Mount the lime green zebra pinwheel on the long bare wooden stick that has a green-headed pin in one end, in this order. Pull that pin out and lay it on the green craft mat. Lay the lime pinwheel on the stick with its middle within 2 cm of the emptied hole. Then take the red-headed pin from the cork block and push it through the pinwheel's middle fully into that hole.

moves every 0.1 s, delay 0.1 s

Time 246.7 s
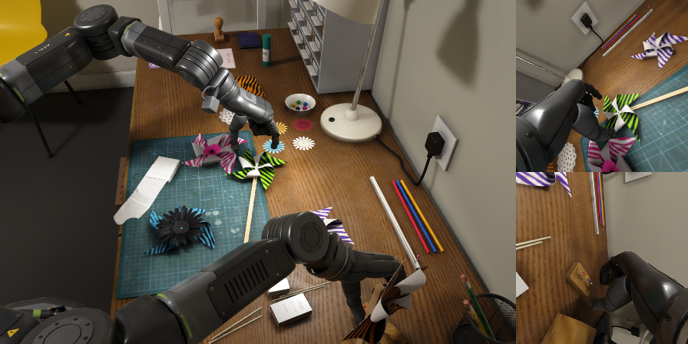C543 R550661346539579453577500564038t515510624i516583625m506543575r490540566l478539560e455611301 L498655447500600500400500491045t515494624i515411626m506457574r490460566l479460560e410612493

R499510501 L495491534500511500500t500496500i500503500
R499510500 L494497543500516500500t500496500i500503500
R499509501 L494498549500517500500t500496500i500504500
R499508500 L493498553500518500500
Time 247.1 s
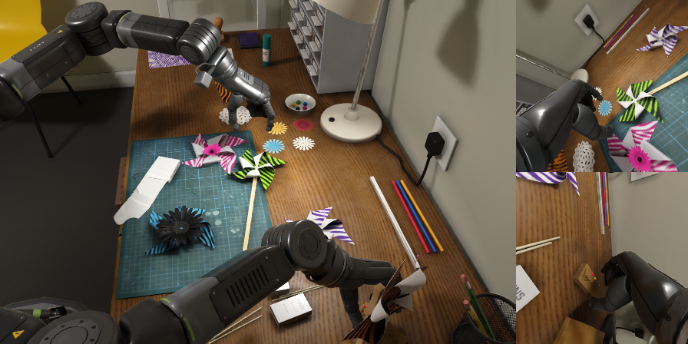C543 R550665347539579453577500564038t515510624i516583625m506543575r490540566l478539560e455613301 L496652461500600500400500507038t515489624i515415626m506457574r490460566l479460560e403613499

R499507500 L493497552500518500500t500497500i500504500e485509513
R499508500 L494497548500516500500t500497500i500504500
R499508500 L494497543500514500500t500497500i500504500
R499506499 L495499531500511500500t500497500i500505500
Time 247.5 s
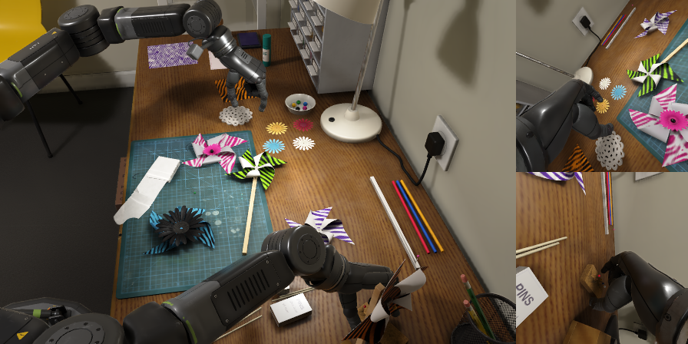C543 R550669347539579453577500564038t515510624i516583625m506543575r490540566l478539560e456615301 L493652481500600500404500529032t515485624i515420626m506457574r490460566l479460560e395617505

R499504499 L497499520500507500500t500496500i500505500
L498498509501504500500i500506500
Lt500496500i500506500
Lt500496500i500506500
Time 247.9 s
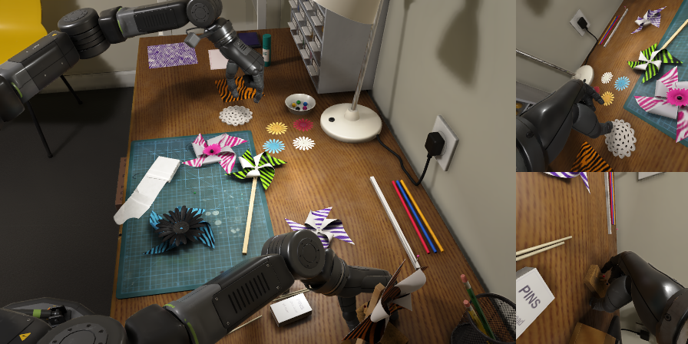C543 R550671347539579453577500564038t515510624i516583625m506543575r490540566l478539560e456616301 L492652489500600500407500537025t515481624i515426626m506457574r490460566l479460560e394620506

Lt500496500i500506500
Lt500496500i500507500
L499499499t500495500i500507500
Lt500495500i500507500
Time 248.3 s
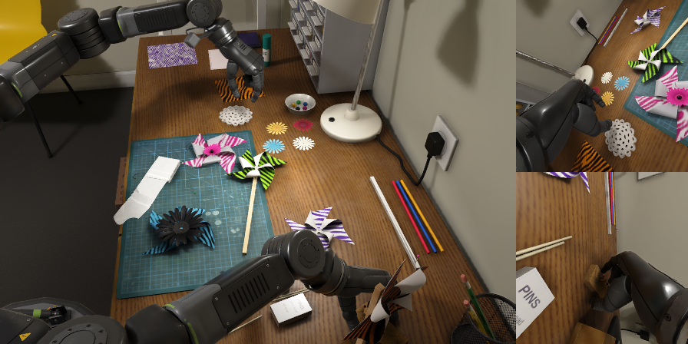C543 R550671347539579453577500564038t515510624i516583625m506543575r490540566l478539560e456616301 L492652489500600500407500538016t515476625i515434626m506457574r490460566l479460560e394620506

L499499499t500495500i500507500
R499499499 L499499499t500495500i501507500
Lt500495500
Lt500495500
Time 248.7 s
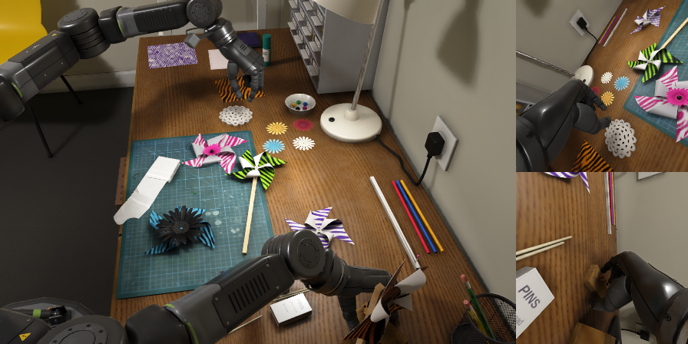C543 R550670347539579453577500564038t515510624i516583625m506543575r490540566l478539560e456616301 L492652489500600500407500537006t515470625i516443626m506457574r490460566l479460560e394620506

Lt500495500
Lt500495500
Rt500505500i500495500 Lt500497499i500503499
Lt500497500i500500499
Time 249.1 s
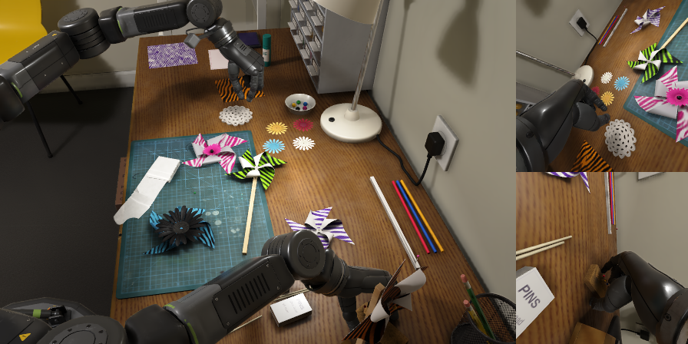C543 R550671347539579453577500564038t515510624i516583625m506543575r490540566l478539560e456616301 L492652489500600500407500537000t515464625i516444626m506457574r490460566l479460560e394620506

Rt500505500i500495500
Rt500504500i500495500 Lt500499500
Rt500503500
Rt500503500i500496500
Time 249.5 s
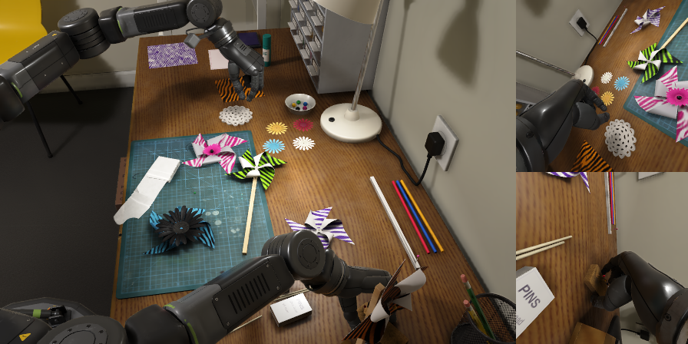C543 R550671347539579453577500564028t515516624i516576625m506543575r490540566l478539560e456616301 L492652489500600500407500537000t515462624i516445625m506456574r490460566l479460560e394620506

Rt500504500i500496500
Rt500504500i500496500
Rt500504500i500496500
Rt500501500i500498500
Rt500506499i500494499m500500498r500500499l501500499
Rt501510498i501490498m500500497r500500497l501500497
Rt501511498i501489498m500500497
Rt500512498i501488498m500500497r500500497l501500497
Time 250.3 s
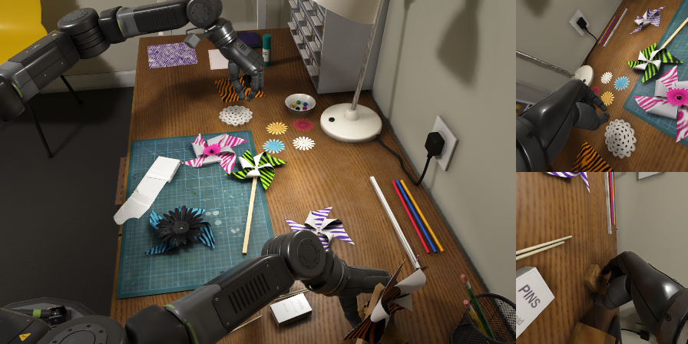C543 R550671347539579453577500564022t515521624i515572625m506544573r490540565l479539558e456616301 L492652489500600500407500537000t515462624i516445625m506456574r490460566l479460560e394620506

Rm500500497r500500497l501500498
Rm500500497l500500498
Rt501512498i501488497m500500497r500500497l500500498
hold
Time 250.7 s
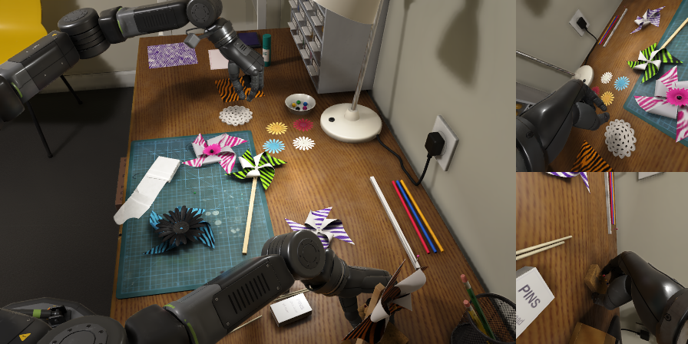C543 R550671347539579453577500564021t515521624i515571626m506544569r490540561l479539555e456616301 L492652489500600500407500537000t515462624i516445625m506456574r490460566l479460560e394620506

Rm500500497r500501497l500501498
hold
Rm500500497r500501498l500501498
R499497499
R499492499
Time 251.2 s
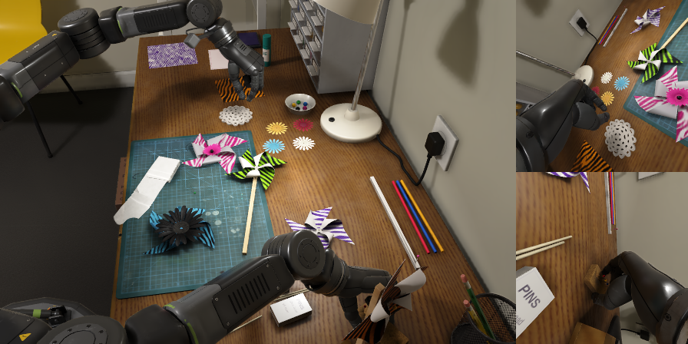C543 R550671347539579453577500564021t515521624i515571625m506544565r490541558l479540552e456616301 L492652489500600500407500537000t515462624i516445625m506456574r490460566l479460560e394620506

R499484499m500501499r499501499l500501499
R497475501
R495468504
R487469514500503500500r500501499
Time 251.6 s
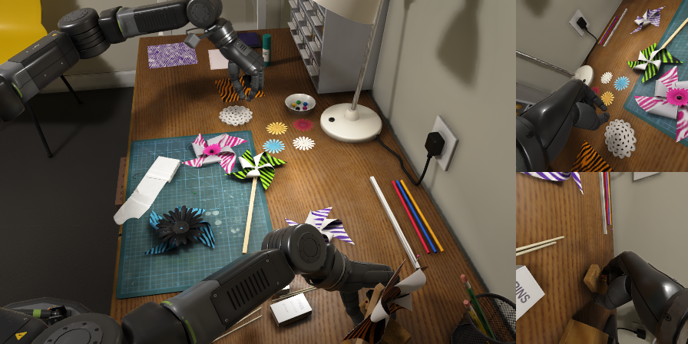C543 R550666347539579453577500564022t515521624i515571625m506544563r490542556l478541551e455614301 L492652489500600500407500537000t515462624i516445625m506456574r490460566l479460560e394620506

R478475524500507500500 L499499499
R469485535500510500500
R464490541499512500500
R460494545499513500500
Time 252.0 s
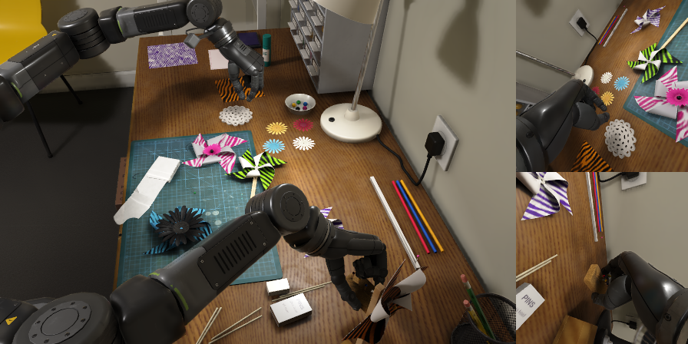C543 R542656355536579450582500558022t515521624i515571625m506545563r490543556l478542551e455608304 L492652489500600500407500537000t515462624i516445625m506456574r490460566l479460560e394620506

R459494545500513500500
R459494545500513500500
R460494544500513500500
R460496545500513500500
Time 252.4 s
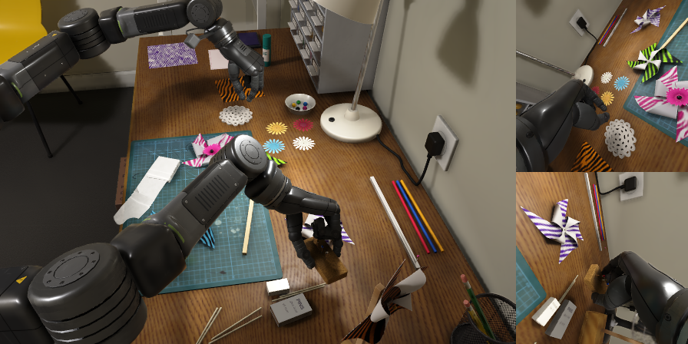C543 R526654372527579444590500543022t515521624i515571625m506545563r490543556l478542551e456603317 L492652489500600500407500537000t515462624i516445625m506456574r490460566l479460560e394620506

R460498544500513500500
R460501545500513501500
R460502544500513501500
R460502544500513500500
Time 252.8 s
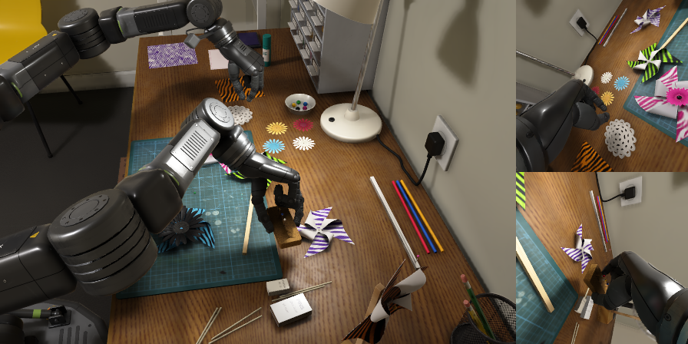C543 R510653389516579441597500526022t515521624i515571625m506545563r490543556l478542551e455601336 L492652489500600500407500537000t515462624i516445625m506456574r490460566l479460560e394620506

R460503544500513500500e492516552
R460503544500513500500e492527554
R462505541500513500500e488527552
R467509535500511500500
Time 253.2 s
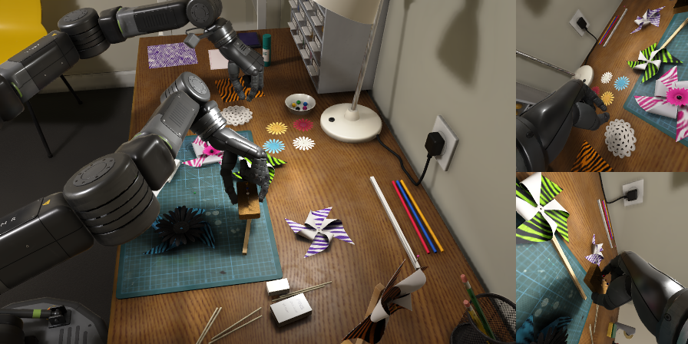C543 R493655407506579439600500509022t515521624i515571625m506545563r490543556l478542551e452606356 L492652489500600500407500537000t515462624i516445625m506456574r490460566l479460560e394620506

R474514527500508500500
R484521516
R493525506
R498524500e502520504
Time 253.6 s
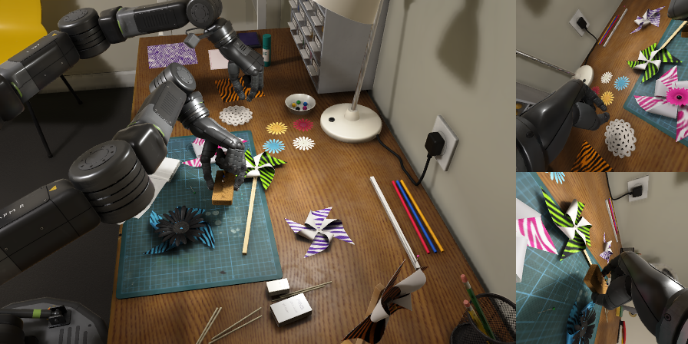C543 R482660418498579438600500497022t515521624i515571625m506545563r490543556l478542551e446613370 L492652489500600500407500537000t515462624i516445625m506456574r490460566l479460560e394619506

R499519499500500500500e503522502
R499513499
R500508499
R499503499t500512498
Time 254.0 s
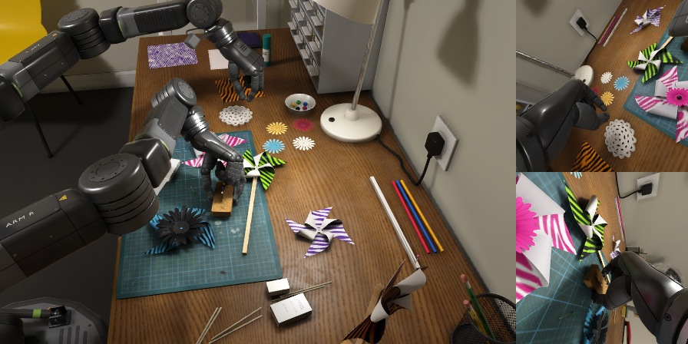C543 R482669419498579438600500497022t515521624i515571625m506545563r490543556l478542551e448620371 L492652489500600500407500537000t515462624i516445625m506456574r490460566l479460560e395620506

hold
hold
hold
hold
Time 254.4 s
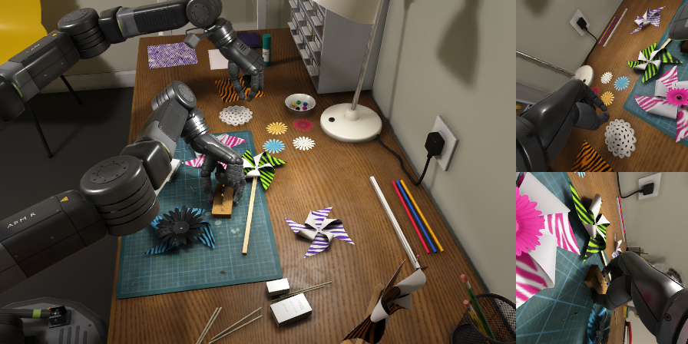C543 R482670419498579438600500497022t514521624i515571625m506545563r490543556l478542551e448620371 L492652489500600500407500537000t515462624i516445625m506456574r490460566l479460560e394620506

hold
Lt500508500m500502503
Lm499498507
Lm499497508
Lm500497508
Lm500496508
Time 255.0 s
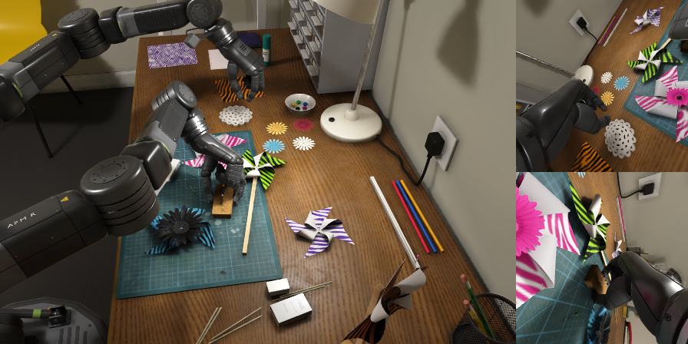C543 R482670419498579438600500497022t514521624i515571625m506545563r490543556l478542551e448620371 L492652489500600500407500537005t515469624i516444625m505455581r490460566l479460560e394620506

Lm500496508
Lm499495507
Lm500497506
Lm500498505
